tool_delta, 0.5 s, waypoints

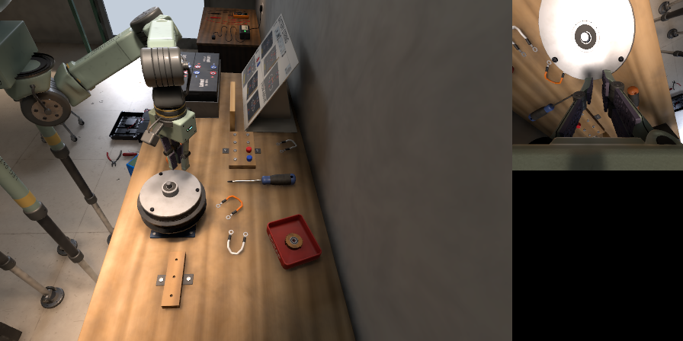R -154 500 486, 0 100 0, -89 0 45, 15. Camera 636, 5 73 68, 100 -7 0

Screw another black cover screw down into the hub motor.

R502480500501500373500
